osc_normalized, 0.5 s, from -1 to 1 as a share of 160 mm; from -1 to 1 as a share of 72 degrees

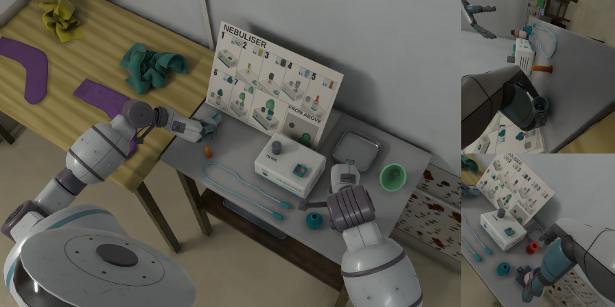R 637 -13 1001, 0 0 -100, 82 58 0, 119, tips 21 -14 152, 30 130 154, 6 130 155. L 593 498 811, 70 12 -71, -23 97 -7, 21, tips 22 -28 153, 23 -86 155, 9 -54 92. Base. Camera 170 -289 2220, 26 41 -88, 74 -66 -9

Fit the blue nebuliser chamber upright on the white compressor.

[0.000, 0.000, 0.000, 0.000, 0.000, 0.000, -1.00, 0.000, 0.000, 0.000, 0.000, 0.000, 0.000, 0.000, 0.000, 0.000, 0.000, 0.000, 0.025, 0.000, 0.000, 0.000, 0.95, 0.024, -0.223, -0.074, 0.038, 0.207, -0.082, 0.001, 0.001, -0.035, 0.000, 0.000, 0.000]
